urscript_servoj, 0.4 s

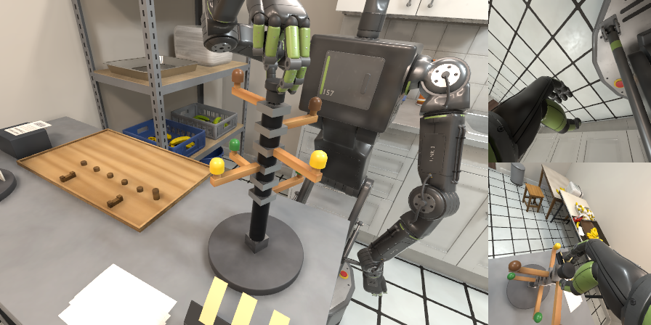R joints 102 15 -64 72 90 -83 3, 535 19 1243, 0 2 -100, 56 83 1, 42, tips 14 18 124, 24 75 125, 6 75 125, -10 41 59, -22 40 54. L joints 22 21 -119 43 68 -42 68, 43 283 461, -87 5 -50, -47 -39 79, 50, tips 15 -14 125, 21 -79 126, 4 -80 125, -12 -80 122, -28 -82 109. Torso joints 457. Base. Camera 885 217 1327, -70 -50 -51, -62 78 7
servoj([1.7719, 0.2652, -1.1131, 1.2503, 1.5725, -1.4528, 0.0587]) # right
rq_move(143) # right
set_thumb([0.014, 0.018, 0.124]) # right
set_index([0.024, 0.075, 0.125]) # right
set_middle([0.006, 0.075, 0.125]) # right
set_ring([-0.010, 0.041, 0.059]) # right
set_little([-0.022, 0.040, 0.054]) # right
servoj([0.3803, 0.3687, -2.0787, 0.7565, 1.1864, -0.7367, 1.1897]) # left
rq_move(122) # left
set_thumb([0.015, -0.014, 0.125]) # left
set_index([0.021, -0.079, 0.126]) # left
set_middle([0.004, -0.080, 0.125]) # left
set_ring([-0.012, -0.080, 0.122]) # left
set_little([-0.028, -0.082, 0.109]) # left
set_torso([0.457])
set_base([0.000, 0.000, 0.0000])

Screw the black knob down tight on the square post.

servoj([1.7632, 0.0865, -0.9889, 0.7922, 1.8122, -1.6958, -0.7879]) # right
rq_move(176) # right
set_thumb([0.015, 0.023, 0.125]) # right
set_index([0.024, 0.068, 0.125]) # right
set_middle([0.006, 0.067, 0.125]) # right
set_ring([-0.010, 0.040, 0.066]) # right
set_little([-0.021, 0.039, 0.060]) # right
rq_move(123) # left
set_thumb([0.015, -0.014, 0.124]) # left
set_middle([0.004, -0.079, 0.125]) # left
set_ring([-0.012, -0.079, 0.122]) # left
set_base([0.000, 0.000, -0.0002])
